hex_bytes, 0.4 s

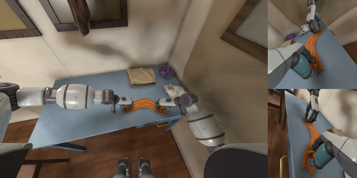R 239 715 336, 0 100 0, -87 0 49, 32, tips 21 32 153, 30 85 154, 6 85 155. L -59 715 348, -1 100 -1, -89 -1 -45, 25, tips 21 -36 154, 30 -81 155, 6 -81 155. Base. Head 0 52. Camera 1542, 0 79 61, 100 0 0

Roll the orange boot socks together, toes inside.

7FD7E37FA8008008009947FF7A980080185C7FD80A8928007FE8188048008008009E780B89580080A76E8017FF76B800800800800800800
